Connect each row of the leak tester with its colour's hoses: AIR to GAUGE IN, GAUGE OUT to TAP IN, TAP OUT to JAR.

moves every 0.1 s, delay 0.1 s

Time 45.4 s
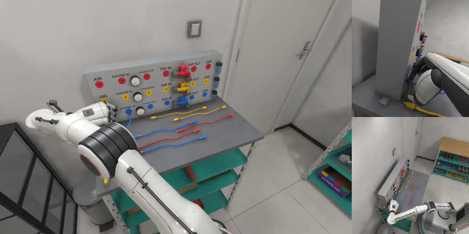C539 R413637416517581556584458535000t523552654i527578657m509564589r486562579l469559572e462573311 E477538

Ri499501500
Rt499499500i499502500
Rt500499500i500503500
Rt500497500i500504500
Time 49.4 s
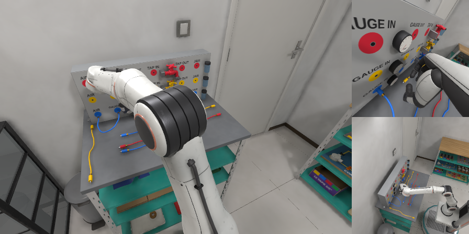C539 R449629423482597514571502571011t524543654i525590656m509561606r486557593l469555584e500544304 E477538

R562513509491489504500
R564511507494488504500
R564510504496488505500
R563508500498488506500
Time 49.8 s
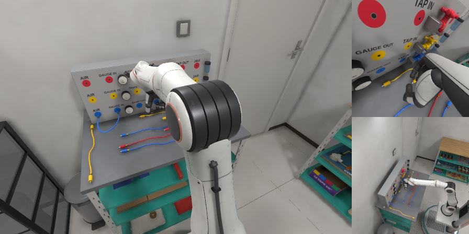C539 R475634426474597500556515581011t524543654i525590656m509561606r486557593l469555584e512541302 E477538

R564508498499488506500
R564506501500489505500
R562502507500490504500
R559496515498489503500
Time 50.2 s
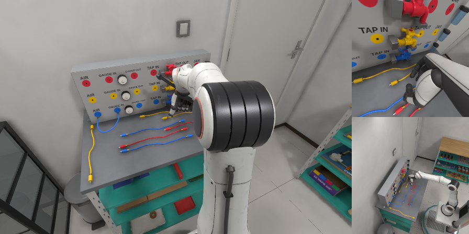C539 R502637428467594493540521589011t524543654i525590656m509561606r486557593l469555584e521540301 E477538

R557493523496489502500
R552491528495488502500
R548490528494488502500
R542490524495488503500
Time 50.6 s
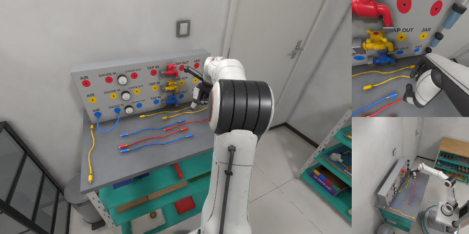C539 R524633438465592480523529593011t524543654i525590656m509561606r486557593l469555584e529548317 E477538

R538492520497488504500
R534493517498489505500
R532494514499489506500
R531497510501489507500
